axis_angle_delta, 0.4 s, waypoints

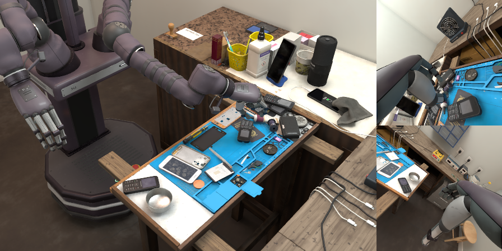R 537 -418 249, 0 0 -100, 100 0 0, 114, tips 15 -24 137, 21 109 141, 4 109 141, -13 110 136, -28 111 118. L 809 180 110, 10 42 -90, -75 -56 -35, 16, tips 15 -19 140, 15 -64 141, 7 -35 80, -9 -32 70, -22 -32 63. Camera 1359 -701 933, -54 54 -65, 71 70 -1

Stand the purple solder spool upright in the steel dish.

right position: 0.0 0.0 0.0; rotation: -0.94 -0.33 0.03 0.1
left position: 2.0 7.6 -3.2; rotation: 0.15 -0.22 0.96 13.8; gripper: 1.6; thumb: 0.0 0.0 0.0; index: 0.0 0.0 0.0; middle: 0.0 0.0 0.1; ring: 0.0 0.0 0.0; little: 0.0 0.0 -0.1
